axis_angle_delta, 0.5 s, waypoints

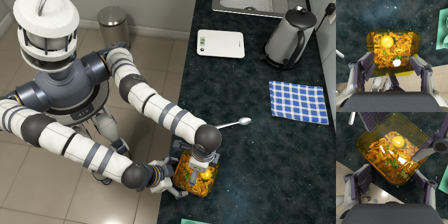R 521 150 934, 15 57 -81, 97 -26 0, 100. L 542 209 982, 0 0 -100, 54 -84 0, 90. Camera 693 -20 1766, -42 30 -86, 58 81 0

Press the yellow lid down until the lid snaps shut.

right position: 0.1 0.3 0.0
left position: 0.0 0.0 -0.7
